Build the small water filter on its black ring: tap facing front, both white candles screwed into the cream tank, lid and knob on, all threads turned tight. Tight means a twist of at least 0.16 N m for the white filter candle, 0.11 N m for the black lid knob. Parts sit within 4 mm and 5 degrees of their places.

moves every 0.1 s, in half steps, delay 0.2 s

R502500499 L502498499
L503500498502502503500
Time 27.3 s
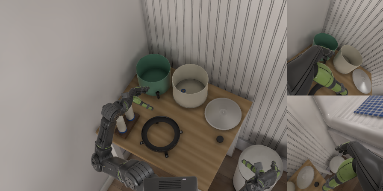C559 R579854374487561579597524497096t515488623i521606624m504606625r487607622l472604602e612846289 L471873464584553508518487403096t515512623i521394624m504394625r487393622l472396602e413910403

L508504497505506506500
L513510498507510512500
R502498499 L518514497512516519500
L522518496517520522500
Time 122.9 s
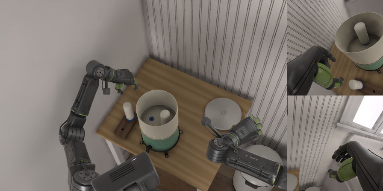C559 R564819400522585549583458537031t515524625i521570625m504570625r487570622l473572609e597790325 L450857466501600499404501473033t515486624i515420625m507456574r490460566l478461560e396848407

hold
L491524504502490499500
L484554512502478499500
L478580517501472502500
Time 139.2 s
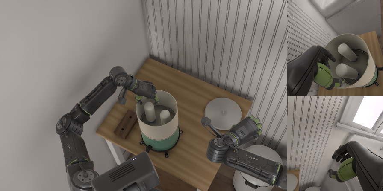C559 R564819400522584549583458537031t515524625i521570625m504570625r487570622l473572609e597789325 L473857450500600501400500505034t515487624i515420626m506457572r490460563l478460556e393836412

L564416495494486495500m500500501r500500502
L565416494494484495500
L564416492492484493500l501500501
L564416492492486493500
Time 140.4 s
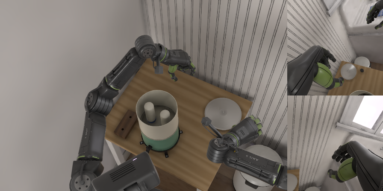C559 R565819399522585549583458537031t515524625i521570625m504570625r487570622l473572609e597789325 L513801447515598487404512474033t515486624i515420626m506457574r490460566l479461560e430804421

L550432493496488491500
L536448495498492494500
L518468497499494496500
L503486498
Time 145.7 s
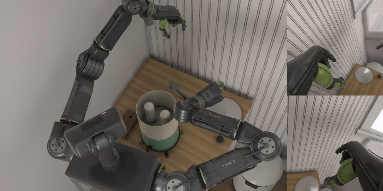C559 R535822438516587546581461544049t515505625i515593626m506544574r490540566l478539559e571789367 L506781483524596486409517461033t515486624i515420626m506457574r490460566l479461560e422787452

R416532515481470504500t500505500i500496500e476494548
R415530514482470503500i500496500e473498550
R415532514482470503500t500504500i500496500e470500553
R414532515481472502500t500499500i500498500
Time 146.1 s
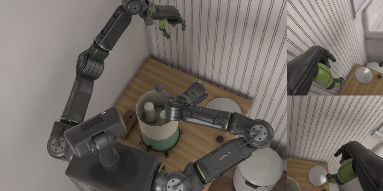C559 R519828441506593537572470563036t515512625i515582626m506544574r490540566l478539559e567788375 L505781484524596486409517461033t515486624i515420626m506457574r490460566l479461560e422787452

R415532516480472500500t501506499i501492499m500500499
R415532516480470500500t500499500i500500499m500500499
R416532515482470499500i500501500m500500501
R414532515483470498500m500500501e448506554
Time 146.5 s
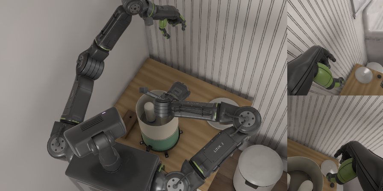C559 R498837445498598522554482582029t515516624i516577625m506544574r490540566l478539559e557789391 L505781484524596486409517461033t515486624i515420626m506457574r490460566l479461560e422787452

R414532515482472496500e445506554
R416532515482472496500e443510550
R427536512485474496500
R455542506492484496500
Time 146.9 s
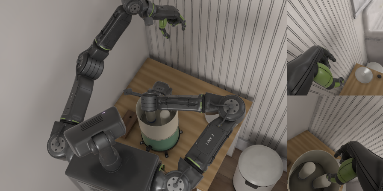C559 R482844447498600509537492593033t515514625i515580625m506544575r490540566l478539559e548790400 L505781484524596486409517461033t515486624i515420626m506457574r490460566l479461560e422787452

R481538502497494500500
R496520498
hold
hold
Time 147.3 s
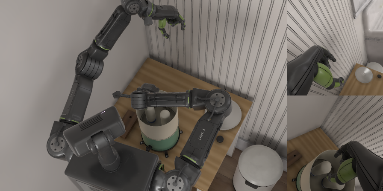C559 R471853449500600501524499597033t515514625i515580625m506544575r490540566l478539559e540794407 L505781484525596486409517461033t515486624i515420626m506457574r490460566l479461560e422787452

hold
R500514500
R501532502
R502538499
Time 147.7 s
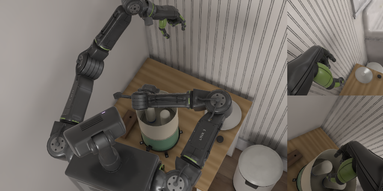C559 R471853449499600501524499597033t515514625i515580625m506544575r490540566l478539559e540795407 L505781484524596486409517461033t515486624i515420626m506457574r490460566l479461560e422787452

R502536499502500499500
R499532498
R499528498e500510503
R499514498e498504501
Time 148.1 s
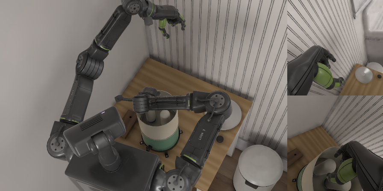C559 R472861450499600502524499597033t515514625i515580625m506544575r490540566l478539559e540799408 L505781484524596486409517461033t515486624i515420626m506457574r490460566l479461560e422787452

hold
hold
R500498497
Rt500506500i500495500
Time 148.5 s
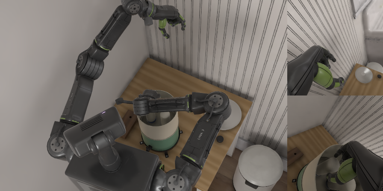C559 R471865450499600502524498597033t515514625i515580625m506544575r490540566l478539559e539801409 L505781484524596486409517461033t515486624i515420626m506457574r490460566l479461560e422787452

hold
R499498498500502500500t500506500i500495500
Rt500505500i500495500
R499498498500504500500t500500499i500499500
R500498497500518500500t501509498i501491498m500500498r500500499
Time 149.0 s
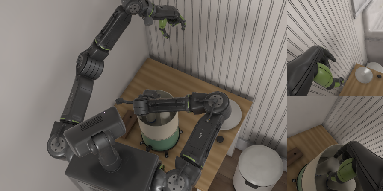C559 R472865450500600502525498597026t515518625i515575626m506544575r490540566l478539559e539801409 L505781484524596486409517461033t515486624i515420626m506457574r490460566l479461560e422787452

R500498497500536500500t502517496i502483496m500500497r500500497l501500497
R499498498500560500500t502524494i502477494m500500497
R499498498500578500500m500500497r500500497e440512530
R499498498500576500500t503524494m500500497r500500497l501501497e439498526
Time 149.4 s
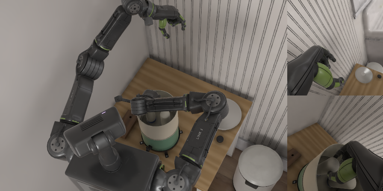C559 R472865450499600502538499592024t515520624i516573625m506544573r490540565l479539559e536802410 L505781484524596486409517461033t515486624i515420626m506457574r490460566l479461560e422787452

R499498498500566500500t503516497i502485497m500500497e443476518
R499498498500560500500t502510499i501491499m500500497r500500497e454496515
R500498497498562501500t503511498i502489498m500500497r500500497l500500498e465532514
R502498499498570501500t503514497i501486497m500500497l500500498
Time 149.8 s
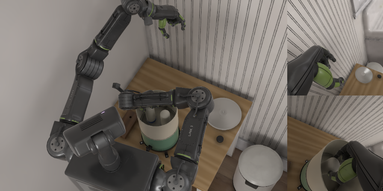C559 R472865450500600502583499555023t514520624i515573625m506544569r490540561l479540555e521801416 L505781484525596486409517461033t515486624i515420626m506457574r490460566l479461560e422787452

R502498499500574500500t503511498i501488498m500500497r500501497l500500498e458514511
R499498498500562500500t502511498i500490498m500500497l500501498e463492508
R499498498500544500500e480492503
R499498498501524502500t502512498i501489498m500501498r499501499
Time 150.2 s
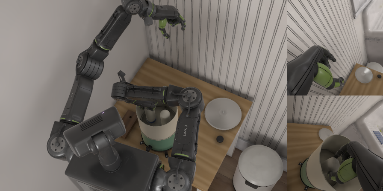C559 R472865450500600501599500513024t514520624i515573625m506544566r490540558l479540553e515806418 L505781484524596486409517461033t515486624i515420626m506457574r490460566l479461560e422787452

Rt502514498i502486498l500501499
Rt503511498i502488498r500501499
Rt503509498i502489498r500502499
Rt502507499i501492499r500501500
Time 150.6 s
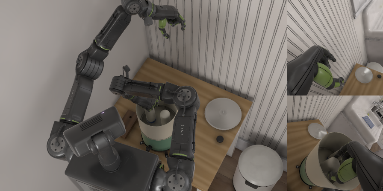C559 R472865450500600502600501491024t514521624i515574625m506545563r490542556l478541551e512805419 L505781484524596486409517461033t515486624i515420626m506457574r490460566l479461560e422787452

R500496497t500502500i500497500
R500494497500496500500t500499500i500501500r500499501
R499494498500482500500t500497500i500503500r500499500
R500494497500462500500t500495500i500505500e512480496
R499494496500440500500t500494500i500505500m500499505r500498503l500499501e527480492
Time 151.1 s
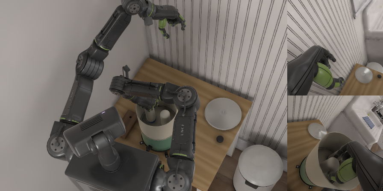C559 R472865450500600502600500493026t515520624i515575626m506545563r490542556l478542551e512805419 L505781484524596486409517461033t515486624i515420626m506457574r490460566l479461560e422787452

R499494496500420500500t500496500i500503500m500498507r500499506l500498505e544494489
R500494497502406499500i500501500m500499509r500499506l500499504e555484484
R503496498502400499500i500499500m500500506l501499506e566468475
R503496498500396500500m500501504r500500502
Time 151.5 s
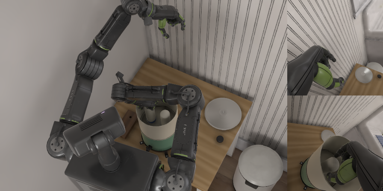C559 R471864450499600501590500543033t514514624i515581626m506543568r490540560l478540553e521800416 L505781484525596486409518461033t515486624i515420626m506457574r490460566l479461560e422787452

R500496497500396500500r500500502l501499504
R500496497500396500500r500500502l500500502
R500498497500394500500m500500501r500500502
R500498497500394500500r500500502l500500501
